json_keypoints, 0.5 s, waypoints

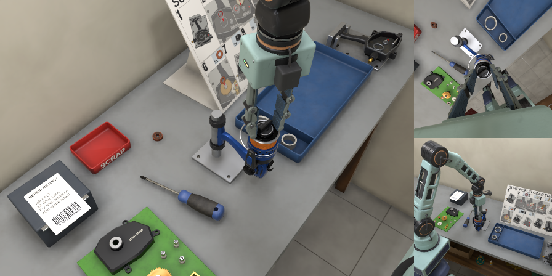R 398 -123 197, 1 0 -100, -44 -90 0, 40. Base. Camera 138 285 746, 44 -44 -78, -72 -69 -2
{"arm": {"points": [397.2, -122.5, 317.3, 411.2, -96.0, 197.3, 384.6, -149.8, 197.3]}, "base": [0.0, 0.0, 0.000]}

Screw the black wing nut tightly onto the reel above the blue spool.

{"arm": {"points": [397.1, -123.4, 317.3, 379.6, -99.2, 197.3, 416.1, -146.8, 197.4]}, "base": [-0.1, 0.0, 0.000]}
